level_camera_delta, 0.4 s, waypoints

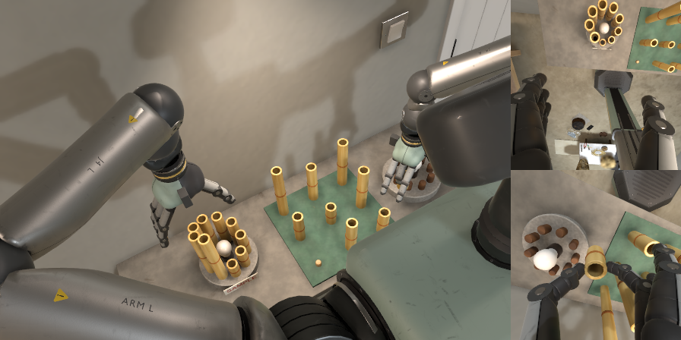R 277 967 697, -1 100 -1, -62 -1 -78, 26, tips 0 -23 144, 23 82 144, 0 20 146, -23 82 144. L -222 659 422, 0 100 0, 90 0 45, 126, tips 0 76 145, 23 -74 147, 0 -74 147, -23 -74 147. Base. Camera 1953, -12 78 61, 99 15 0

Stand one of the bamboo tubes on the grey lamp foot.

R568525536501487500485t500510497i500500500m500484495r500500500 L500500500500500500500 B500500500
